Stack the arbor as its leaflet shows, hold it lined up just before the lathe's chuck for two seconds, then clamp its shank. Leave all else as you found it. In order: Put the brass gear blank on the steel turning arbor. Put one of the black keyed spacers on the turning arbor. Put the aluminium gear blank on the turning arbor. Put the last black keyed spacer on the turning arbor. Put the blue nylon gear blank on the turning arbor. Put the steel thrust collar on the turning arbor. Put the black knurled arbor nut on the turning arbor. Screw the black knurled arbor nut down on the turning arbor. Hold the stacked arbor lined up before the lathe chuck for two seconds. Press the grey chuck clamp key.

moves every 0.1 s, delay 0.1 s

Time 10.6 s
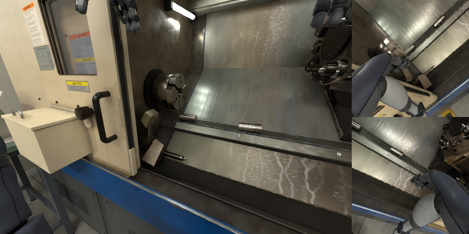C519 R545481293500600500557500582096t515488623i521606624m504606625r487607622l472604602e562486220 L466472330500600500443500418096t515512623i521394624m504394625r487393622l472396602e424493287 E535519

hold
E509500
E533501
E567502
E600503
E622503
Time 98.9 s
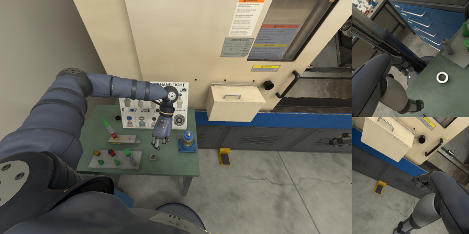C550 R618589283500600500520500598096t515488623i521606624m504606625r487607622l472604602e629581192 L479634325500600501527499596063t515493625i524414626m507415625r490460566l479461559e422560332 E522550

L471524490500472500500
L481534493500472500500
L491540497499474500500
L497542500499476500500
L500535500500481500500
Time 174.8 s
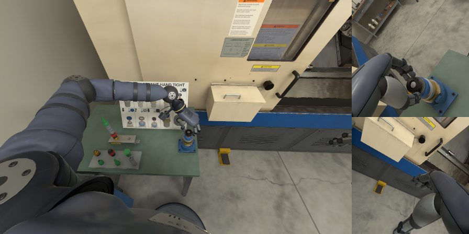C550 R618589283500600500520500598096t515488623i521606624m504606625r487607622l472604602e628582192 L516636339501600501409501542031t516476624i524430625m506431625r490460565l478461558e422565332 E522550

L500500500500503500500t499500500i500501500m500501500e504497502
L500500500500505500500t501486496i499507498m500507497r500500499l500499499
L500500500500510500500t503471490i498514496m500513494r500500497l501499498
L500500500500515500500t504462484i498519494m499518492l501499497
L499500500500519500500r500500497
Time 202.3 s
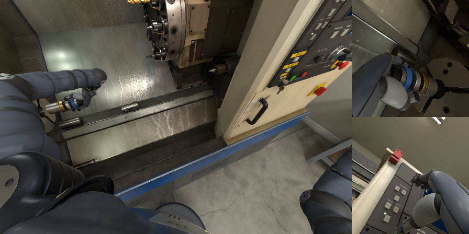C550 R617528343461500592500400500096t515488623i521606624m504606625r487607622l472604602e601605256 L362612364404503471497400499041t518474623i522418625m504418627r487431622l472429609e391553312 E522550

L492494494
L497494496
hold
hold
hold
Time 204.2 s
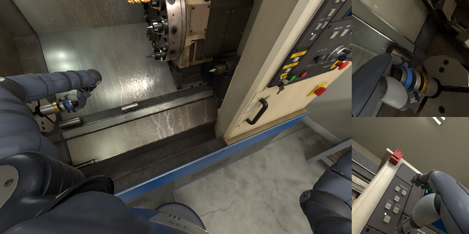C550 R617528343461500592500400500096t515488623i521606624m504606625r487607622l472604602e601605256 L358612362404503471497400499041t518474623i522418625m504418627r487431622l472429609e389553309 E522550

hold
Rt505503501i500503499
Rt534524502i501513494m500508499r500503499
Rt556554489i503522488m500522495r499512496l498504497
Rt551579468i505531477m500535486r497524488l494507495
Rt513585454i504524480m500530484r496527484l491513489
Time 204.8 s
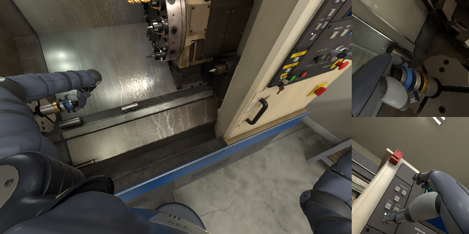C550 R617528343461500592500400500090t552512624i522618619m504617624r487612620l471605602e601605256 L358612362404503471497400499041t518474623i522418625m504418627r487431622l472429609e389553309 E522550

Rt483563463i502513488m501518487l491515486
Ri501506494m501510491r498510491l494511490
Rt489508497i499499501m500504496r499504496l497505494
Rt496494506i494477518m499480513r500494505
Rt494479512i491444528m499431518r502454519l501481512
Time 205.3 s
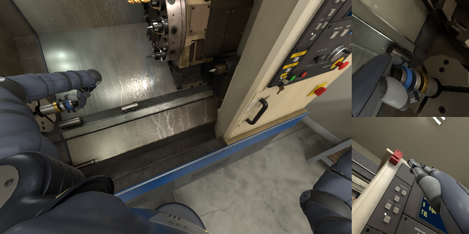C550 R617528343461500592500400500029t559602576i526641601m505650605r483640602l461620589e601605256 L358612362404503471497400499041t518474623i522418625m504418627r487431622l472429609e389553309 E522550

Rt484467511i493422520m501403484r505413500l510440511
Rt473458501i498434505m502425457r506416460l515424482
Rt473464493i501464497m502468459r505453451l512447459
Rt482478494r502488470l508482463
Rt492491496i500497499m501498493l503498484
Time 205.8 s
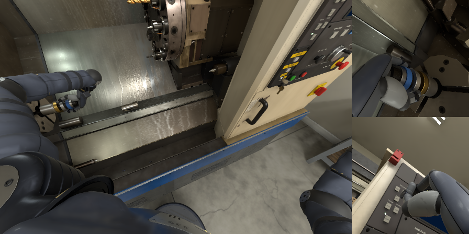C550 R617528343461500592500400500000t532556585i517551626m506545583r489541579l475540577e601605256 L358612362404503471497400499041t518474623i522418625m504418627r487431622l472429609e389553309 E522550

Rt494498497i500497499m500499495r500500494l501500495
Rt497498498
hold
Rt499499499
hold
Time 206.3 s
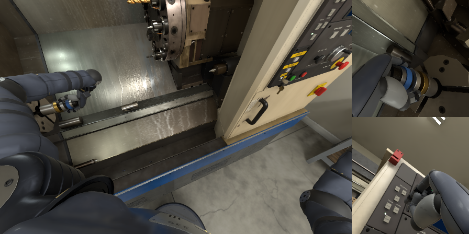C550 R617528343461500592500400500000t521544581i517548625m506543574r490540567l478539560e601605256 L358612362404503471497400499041t518474623i522418625m504418627r487431622l472429609e389553309 E522550

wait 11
L499495496
L495495495
L494494494500499501500
L494494494
L495494495
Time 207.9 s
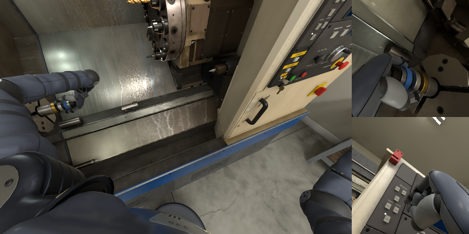C550 R617528343461500592500400500000t521544581i517548625m506543574r490540567l478539560e601605256 L356612361405503470497400499041t518474623i522418625m504418627r487431622l472429609e388553308 E522550

L495494495
L494494494
L493495493
L493495493
L493495494
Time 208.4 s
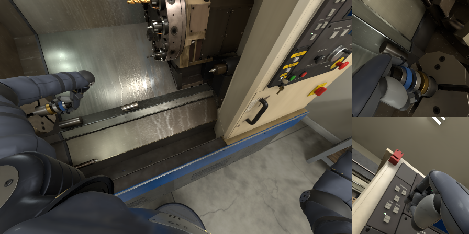C550 R617528343461500592500400500000t521544581i517548625m506543574r490540567l478539560e601605256 L351612359405503470497400499041t518474623i522418625m504418627r487431622l472429609e386553306 E522550

L493494494
L494494495
L495494495
L497494496
L499494496
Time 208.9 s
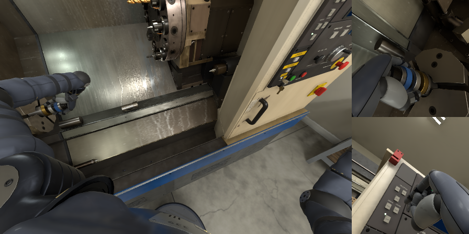C550 R617528343461500592500400500000t521544581i517548625m506543574r490540567l478539560e601605256 L347612357405503470497400499041t518473623i522418625m504418627r487431622l472429609e384553304 E522550

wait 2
L500495497
R502500498
R500500509
R498501521
R497501527
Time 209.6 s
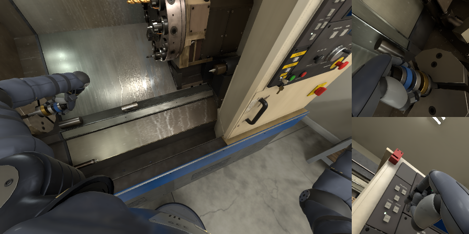C550 R617528345461500592500400500000t521544581i517548625m506543574r490540567l478539560e600605258 L346612357405503470497400499041t518473623i522418625m504418627r487431622l472429609e384553303 E522550

R496501527
R497500521
R498500513
R499500507
R499499505
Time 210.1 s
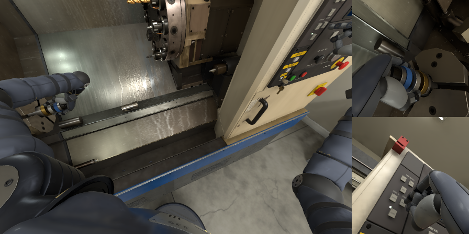C550 R614529359460500592500400500000t521544581i517548625m506543574r490540567l478539560e596600266 L346612357405503470497400499041t518473623i522418625m504418627r487431622l472429609e384553303 E522550

R499499505
R499499505e502497501
Ri500499500
R501501500
R504501493i500502501
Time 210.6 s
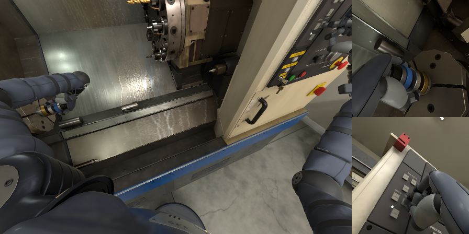C550 R612529362461500592500400499000t521544581i517546624m506543574r490540567l478539560e596598268 L346612357405503470497400499041t518473623i522417625m504417627r487431622l472429609e384553304 E522550

R508501484
R511500476
R512499473
R510499476
R509500481
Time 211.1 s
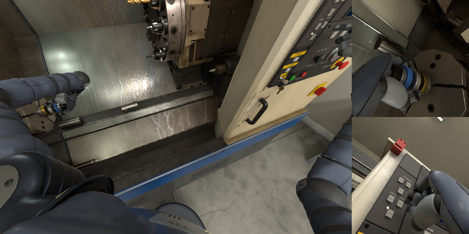C550 R616529354461500592500400500000t521544580i518548625m506543574r490540567l478539560e599601262 L346612357405503470497400499041t519473623i523417625m504418627r487432622l472429609e384553303 E522550

R506500488
hold
hold
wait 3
R501499497
hold
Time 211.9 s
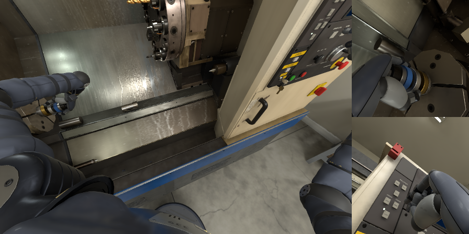C550 R618529350461500592500400500000t521544580i518548625m506543574r490540567l478539560e600603260 L346612357405503470497400499041t519473623i523417625m504418627r487432622l472429609e384553303 E522550

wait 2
L501495498
L503495499
L504496499
L505495500
L505495500
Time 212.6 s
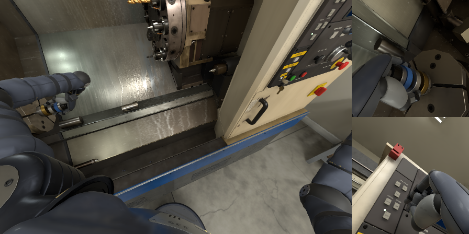C550 R618529350461500592500400500000t521544580i518548625m506543574r490540567l478539560e601603260 L347612357405503470497400499041t519473623i522417625m504418627r487432622l472429609e384553304 E522550

hold
hold
R507505491 L504498498500500500500t500485496i499515499m500510498r500501500
R510510483 L502498497t499500500i500501500m500501500r500501500
R511512479 Lt500501500i500498500m500498500r500498500l500498500
R510512480 Lt500502500i500498500m500497500r500497500l500497500
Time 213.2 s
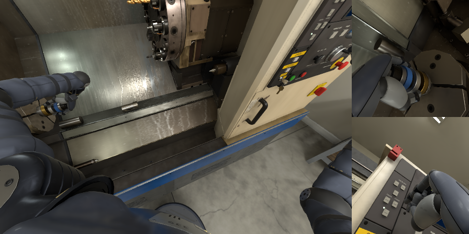C550 R619532346461500592500400500000t521544580i518548625m506543574r490540567l478539560e600605258 L346612357405503470497400499043t518474623i523415626m503417627r487431622l472429609e384553304 E522550

R509512481 Lt500504500i500498500m500497500r501496500l500495500
R508512482 Lt499512500i499495500m501494499r501493500l500488500
R508511481 Lt498522501i499485499m501486498r501482500l500480498
R508511481 L503500499t498523501i499483498m501485498r501471498l500480496
R508511482 L512500504i499492500m500493499r500479498
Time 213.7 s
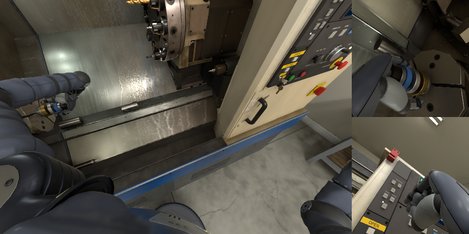C550 R623538336461500592500400499000t521544580i518548625m506543574r490540567l478539560e600610251 L346612357405503470497400499074t517492624i522401625m504404626r488415623l472409609e383553304 E522550

R507511483 L522500509t499508500i499502501m500502500r500493499l500496498
R507512483 L529500512t499503500i499507501e512497517
R507511485 L531500513i500506500r500503501
R505506491e502503490 L531499513
L531500512l500501501
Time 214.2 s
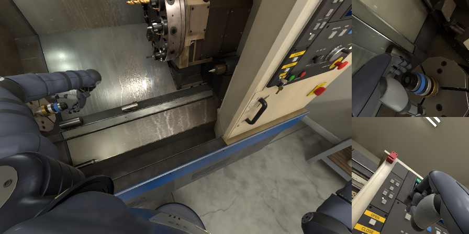C550 R627544327461500592500400499000t521544580i518548625m506543574r490540567l478539560e599614244 L359612362405503470497400499086t515503624i521403625m504403626r488402622l472402606e388552310 E522550

R500500499 L531500510500500499500
L532500507501500498500l501500500
L535499501501500496500l500499500
L537498493502500494500
R500499499 L539498486502500492500
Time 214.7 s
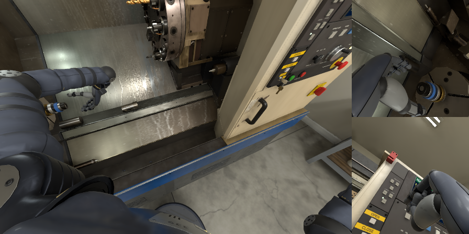C550 R627544327461500592500400500000t521544580i518548625m506543574r490540567l478539560e600614242 L377612366405507470493400498086t515503624i521403625m504403626r488403622l472402606e394552316 E522550

L538498481503499491500
Re501500500 L537497479503499491500e492494493
L536498479503500491500
L531499482502500492500
L523499487501499494500
